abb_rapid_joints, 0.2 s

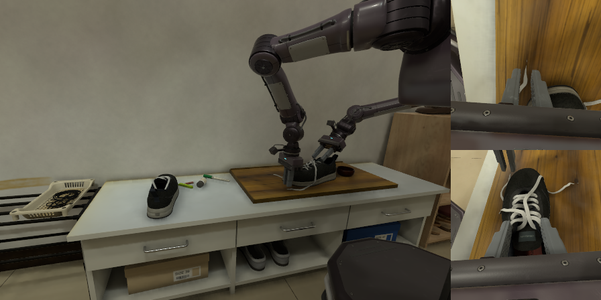R joints 58 25 -84 67 -50 23 -155, 492 33 532, -15 76 -64, 98 19 0, 41. L joints 81 43 -125 96 -51 -11 53, 411 236 454, 0 2 -100, 100 2 0, 14. Torso joints 471. Base. Camera -331 704 808, 94 -25 -25, -25 -97 2
T_ROB_R: MoveAbsJ [58.2,25.5,-83.5,67.1,-49.7,23.4,-154.7], vmax, fine, tool0;
T_ROB_R: g_MoveTo 40.6;
T_ROB_L: MoveAbsJ [80.8,42.7,-124.6,95.8,-50.9,-11.4,52.6], vmax, fine, tool0;
T_ROB_L: g_MoveTo 14.2;
Set_torso [470.7];
Set_base [0.0,0.0,0.0];

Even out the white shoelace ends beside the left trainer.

T_ROB_R: MoveAbsJ [58.1,25.5,-83.7,67.1,-49.4,22.8,-154.9], vmax, fine, tool0;
T_ROB_R: g_MoveTo 40.0;
T_ROB_L: MoveAbsJ [76.7,44.0,-121.8,93.2,-49.4,-11.7,49.3], vmax, fine, tool0;
Set_torso [469.9];
Set_base [0.1,0.0,0.0];
